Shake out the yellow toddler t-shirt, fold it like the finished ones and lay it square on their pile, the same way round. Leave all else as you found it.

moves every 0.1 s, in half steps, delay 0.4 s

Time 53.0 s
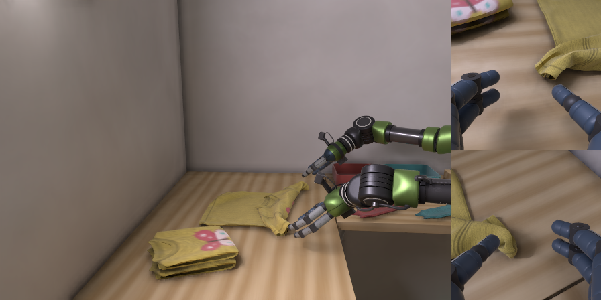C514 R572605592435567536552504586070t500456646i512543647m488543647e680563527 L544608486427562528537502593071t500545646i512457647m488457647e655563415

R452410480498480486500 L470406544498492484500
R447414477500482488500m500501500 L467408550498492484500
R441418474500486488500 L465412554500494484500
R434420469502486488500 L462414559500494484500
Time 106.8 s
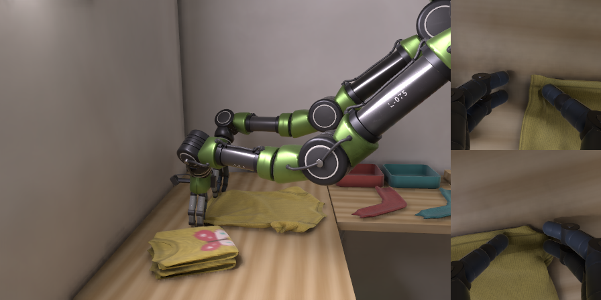C514 R491616578492600503531499595042t500470646i512529647m488529647e578550554 L479617516493600501518500598041t500529646i512471647m488471647e553557451

R506450497504500513500t500493499m500495502 L506450497504500513500t500501501
R511446495506500515500 L510446497504500517500
R519440494508500519500 L519442496506502519500
R527436492508500519500 L527438496507502521500
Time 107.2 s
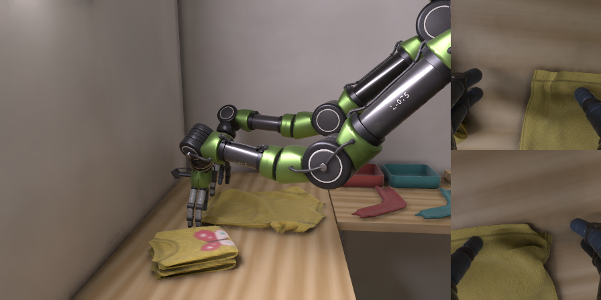C514 R491612578487599504531500595107t500440646i512559647m488569645e581553553 L479612516488599502518500598107t500565645i512441647m488441647e555559451

R538434491507500521500m500499500 L537432495507502521500
R548432490507500521500 L547430496507502521500
R558428490507500521500 L557428496507504521500
R566424487507500521500 L564426492507504521500
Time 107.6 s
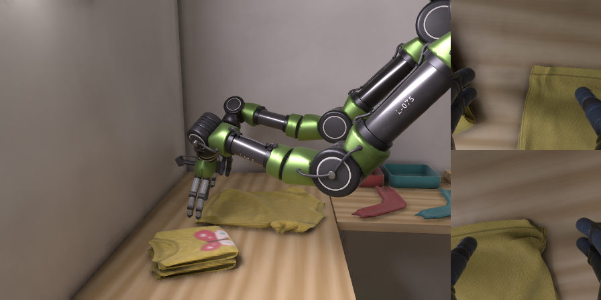C514 R493602578478597508531500595110t500436645i512562647m488564646e587560550 L481602516478597505519499598110t500564646i512437647m488437647e560564448

R575420484505500521500 L572420493507504523500
R583418483505500521500 L580416492507502523500
R591414482507500521500 L588412492507502521500
R597410483508500519500 L596410491507502521500
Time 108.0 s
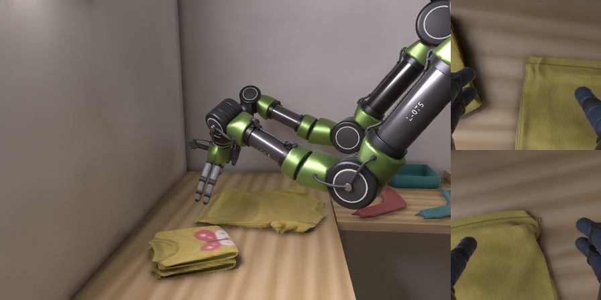C514 R500592577468594511531500595110t500436645i512562647m488563646e594565548 L487593516468594509520497598110t500564646i512437647m488437647e566568446

R604406480508500519500 L602406491507502521500
R606404480508500519500 L604406490507502521500
R595416480506500517500 L594414490506502519500
R579432484504500513500 L576430492504502515500
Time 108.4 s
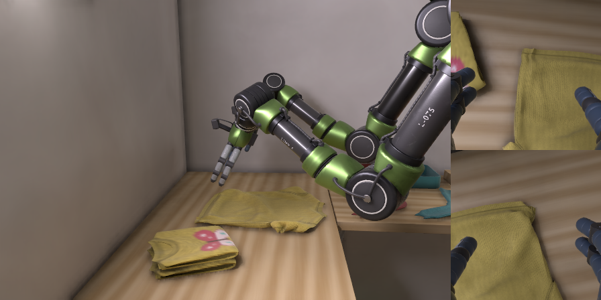C514 R512579575457589514531500595110t500436645i512562647m488563646e604572544 L499579515457589513522496597110t500564646i512437647m488437647e575573443

R550456489 L549456494
R525476493501500504500
R510490497 L510492497
hold
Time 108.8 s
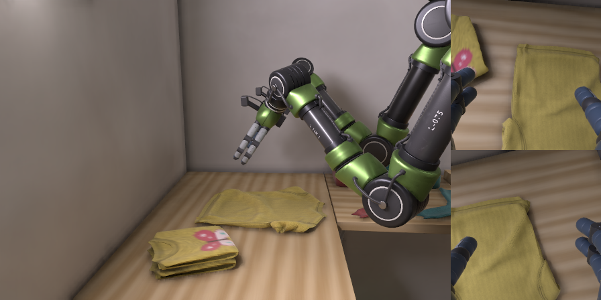C514 R529564572447583518531500595110t500436645i512562647m488563646e615577541 L516564514447583517524495597110t500564646i512437647m488437647e585577441

hold
hold
hold
R500492498 L500490498
